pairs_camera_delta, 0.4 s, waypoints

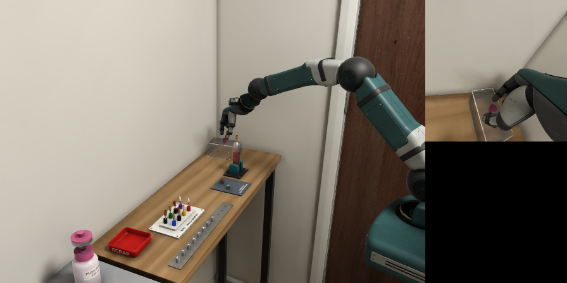R 46 -30 1530, -26 93 26, -39 -35 85, 15, tips 15 25 124, 15 68 126, 6 43 74. Camera 661, 0 -92 -39

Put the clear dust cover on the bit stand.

position x=+1 y=+6 z=+16 rotation rx=-0.2 ry=+0.8 rz=+0.7 grip=+1 thumb thumb_x=+0 thumb_y=+0 thumb_z=+0 index index_x=-1 index_y=+0 index_z=+0 middle middle_x=+0 middle_y=+0 middle_z=+0
